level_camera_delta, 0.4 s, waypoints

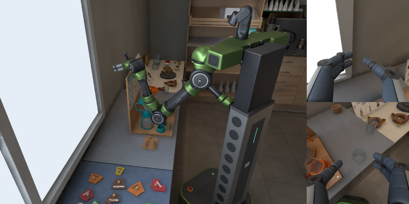R 206 960 1704, -51 71 49, 69 0 72, 73, tips 0 -46 145, 12 44 147, -12 44 147. L -244 598 1427, -82 34 46, 49 0 87, 24, tips 0 21 145, 12 -20 146, -12 -21 147. Base. Camera 1075, 0 52 85, 100 1 0

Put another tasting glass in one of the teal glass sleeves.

R496513507500500500492t500506500i500496500m500496500 L501500500500500500499t500500500i500500500m500499500 B500500500
